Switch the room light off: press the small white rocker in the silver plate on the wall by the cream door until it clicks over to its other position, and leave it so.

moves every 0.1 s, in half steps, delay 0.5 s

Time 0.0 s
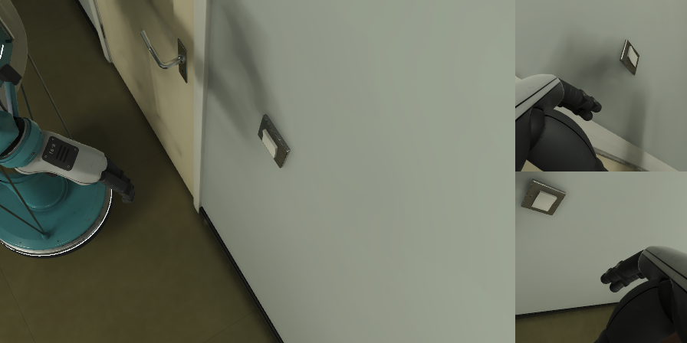C569 R457688313500600500597500478096t515488623i521606624m504606625e386675274 L457673393500600500403500522096t515512623i521394624m504394625e430641471

hold
Rt507504501i500503499m500501500
Rt537527501i501509496m500509499
Rt558557487i503525486m500522495
Rt552583467i505531479m500539482
Rt513590453i505531475m500536479
Rt487565462
Ri501503496m500508493
Rt486511496i500499501m501499501
Rt493498506i501490510m500473517
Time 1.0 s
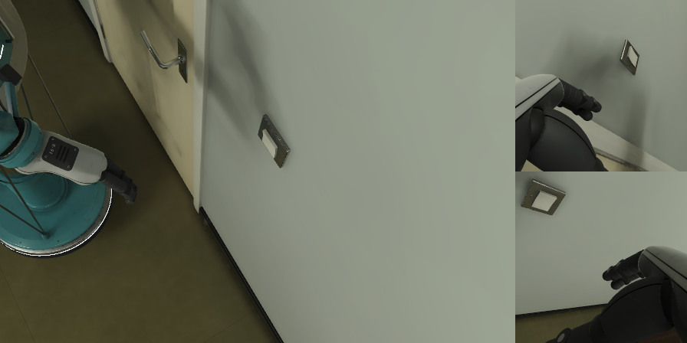C569 R457688313500600500597500478090t550510624i522614621m504616624e386675274 L457672393500600500403500522096t515512623i521394624m504394625e430641471

Rt491489513i502482514m501416514
Rt484483516i503480514m501394473
Rt477482512i502481511m501420446
Rt481487506i501489505
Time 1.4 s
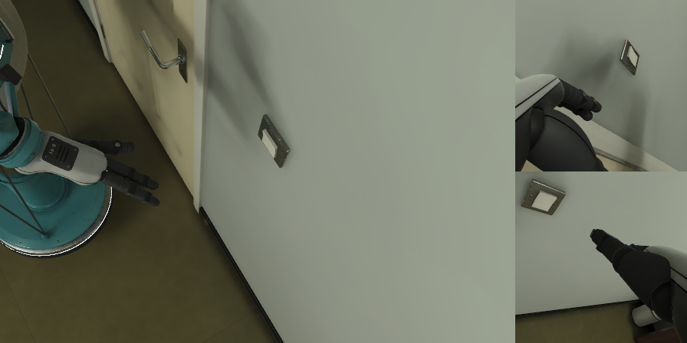C569 R457688313500600500597500478033t564599577i527643598m504651604e386674274 L457673393500600500403500522096t515512623i521394624m504394625e430641471

Rt489496500i500495501
Rt496497500i500496501m500500493
Rt500499500i500502498m500501494
R506506504501500497500
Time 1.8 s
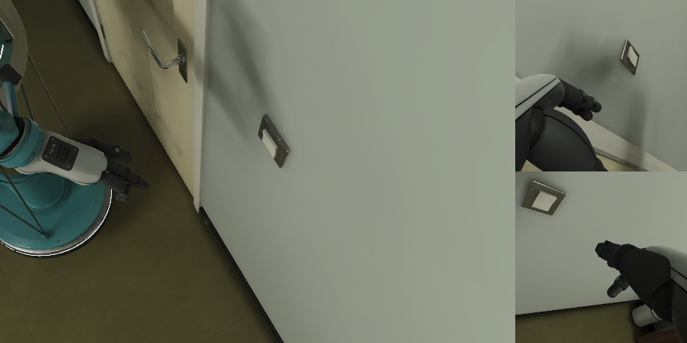C569 R457688313500600500597500478000t552591589i528622616m505572619e386675274 L457673393500600500403500522096t515512623i521394624m504394625e430641471

R515514509503498492500t500499500i501505497
R534532518508494483500i501504497
R554550526512492473500i501504497
R565564532516490467500
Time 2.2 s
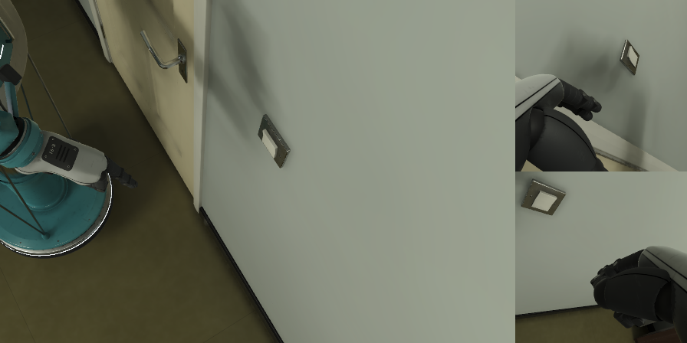C569 R457688313500600500597500478000t533581594i528607624m505540569e386675274 L457673393500600500403500522096t515512623i521394624m504394625e430641471

R569566537518490466500
R572568538517488464500
R574568539517488464500
R576568538517490464500
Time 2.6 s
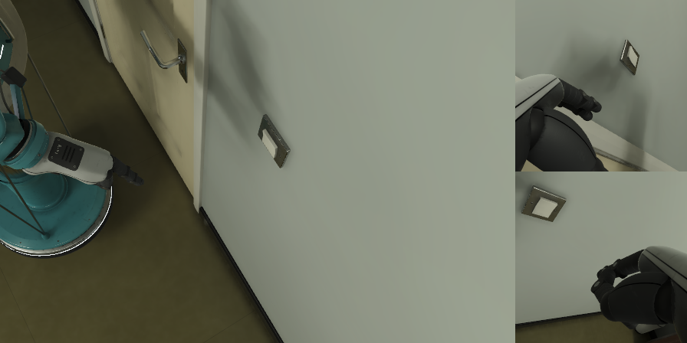C569 R461692315506600503598495479000t533579595i528606624m505541564e386677274 L457672394500600500403500522096t515512623i521394624m504394625e430641471

R576568538517490464500
R577566540517490464500
R581564543517490464500e530576537
R578556542515490465500
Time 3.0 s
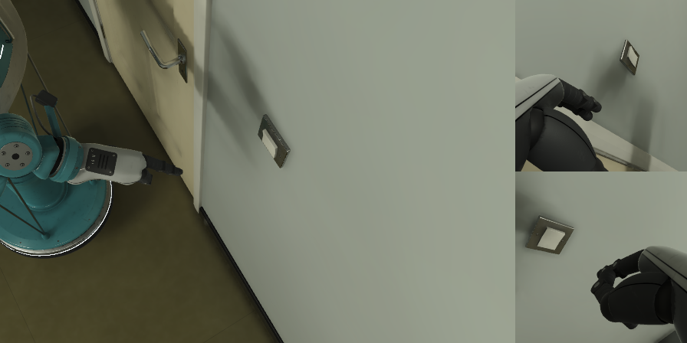C569 R476705322529595515595474485000t533578595i529606624m505541564e387689273 L457672393500600500403500522096t515512623i521394624m504394625e430641471

R572548538513490470500
R557534529511494475500
R538520520508496483500
R520508511505498491500
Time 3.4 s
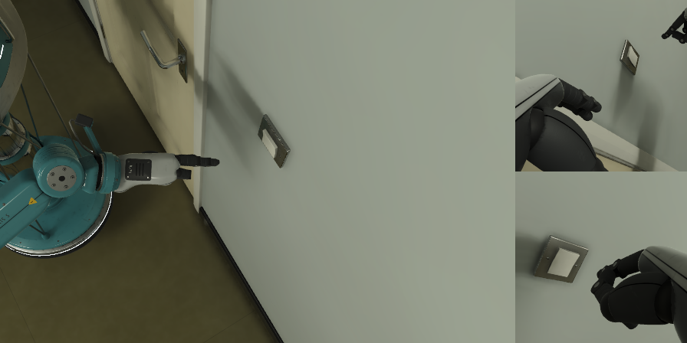C569 R493718331549582528587452487000t533578595i529606624m505541564e391703276 L457672393500600500403500522096t515512623i521394624m504394625e430641471

R509502505
hold
hold
hold
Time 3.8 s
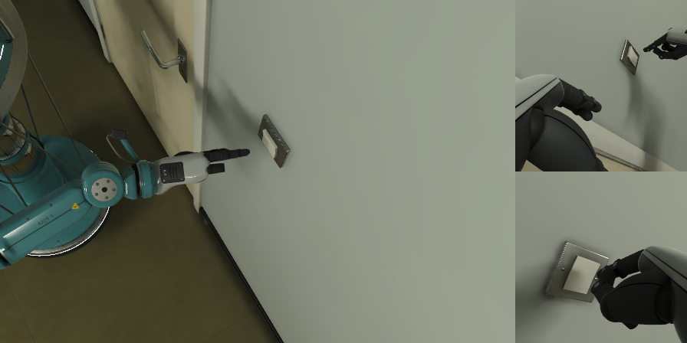C569 R508727339563568539576436488000t533578595i529606624m505541564e397718286 L457673393500600500403500522096t515512623i521394624m504394625e430641471

R509498505
R520496511
R526494515
R524496514
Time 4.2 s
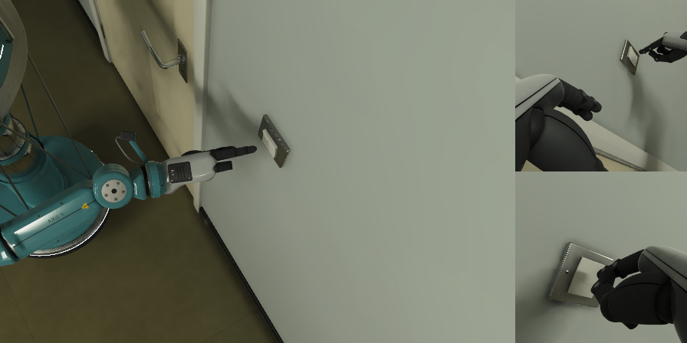C569 R511728340565564541574434487000t533578595i529606624m505541564e398721289 L457672393500600500403500522096t515512623i521394624m504394625e430641471

R520498511
R515500509
R511500506i500504497
R509500505i500504497
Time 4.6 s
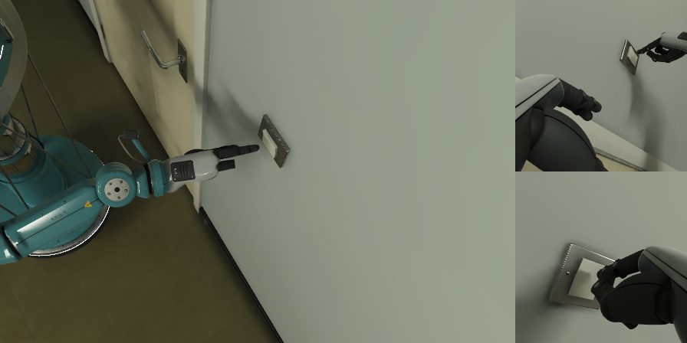C569 R513728341565564541574434487000t533578595i529606624m505541564e400720291 L457672393500600500403500522096t515512623i521394624m504394625e430641471

Ri500504497
Ri501505497
Ri501506496
Ri501506495
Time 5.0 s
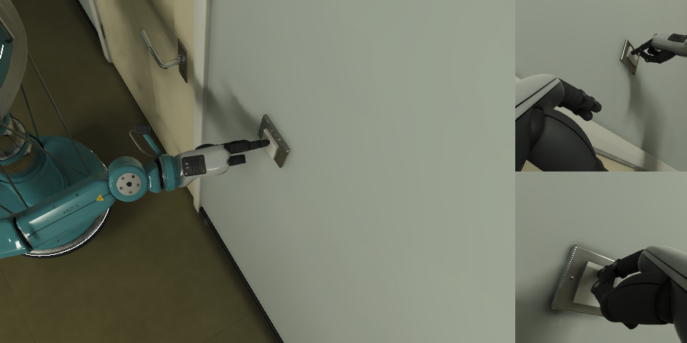C569 R517727344565564541574434487000t533578595i529606624m505541564e404719294 L457672393500600500403500522096t515512623i521394624m504394625e430641471

Ri501507494
R498502501
R488502492i501506495
R466502478i500500499
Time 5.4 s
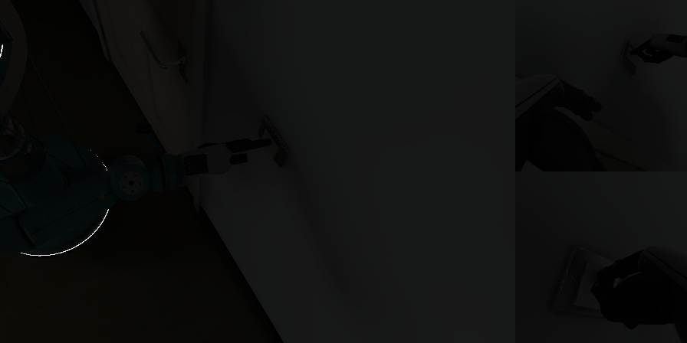C569 R518727344565564541573433487000t533578595i528605624m505541564e404719295 L456672393500600500403500522096t515512623i521394624m504394625e430641471

R442506464i500498502
R429512455
R427518454i500498502
R433522458i500499502
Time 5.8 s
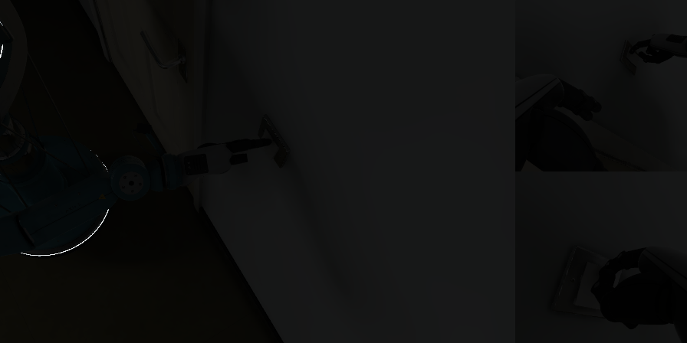C569 R518727344565564541573433487000t533578595i529609620m505541564e404720295 L457672393500600500403500522096t515512623i521394624m504394625e430641471

R442526463i500500501e440508463
R455524472e451506474
R469518481e467506484
R484512489e481504493
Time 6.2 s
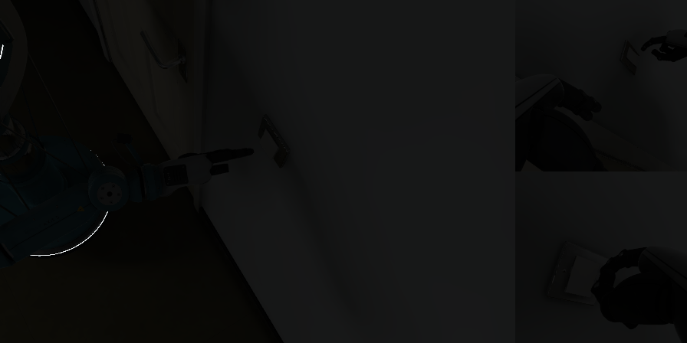C569 R507729338565564541574434487000t533578595i529610620m505541564e395722287 L457672393500600500403500522096t515512623i521394624m504394625e430641471

Re494502496
hold
hold
hold
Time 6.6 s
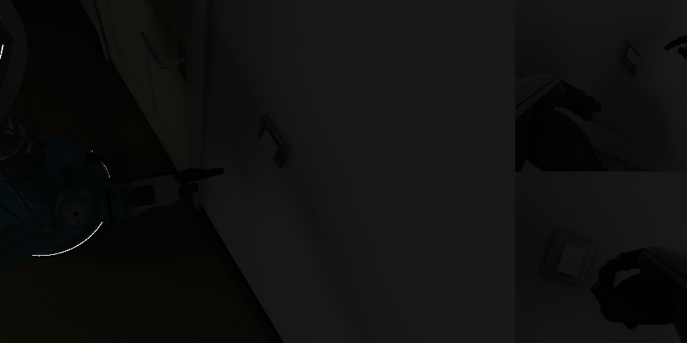C569 R495733330565564541574434487000t533578595i529610621m505541564e382724279 L457672393500600500403500522096t515512623i521394624m504394625e430641471

hold
hold
hold
hold
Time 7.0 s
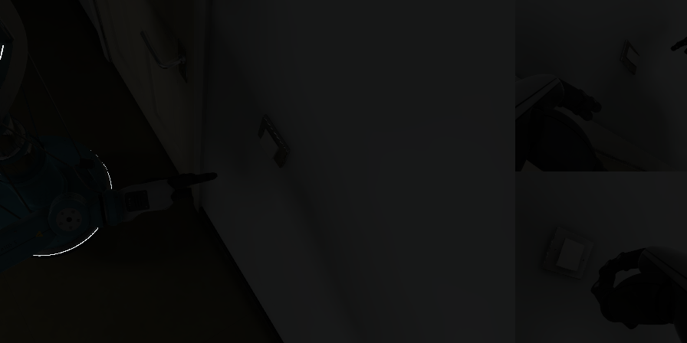C569 R493735329565564541574434487000t533578595i529610622m505541564e380725278 L457673393500600500403500522096t515512623i521394624m504394625e430641471

hold
hold
hold
hold
